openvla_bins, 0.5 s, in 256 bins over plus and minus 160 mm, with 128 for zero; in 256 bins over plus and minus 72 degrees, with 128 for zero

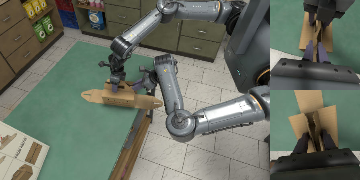R -105 -18 1071, -11 62 78, 21 -75 63, 45. L 2 -19 1027, -70 32 64, 22 -76 62, 16. Base. Camera 919, -2 -64 -77

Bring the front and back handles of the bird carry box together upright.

128 129 130 128 128 128 9 149 166 85 127 146 146 42 128 128 128
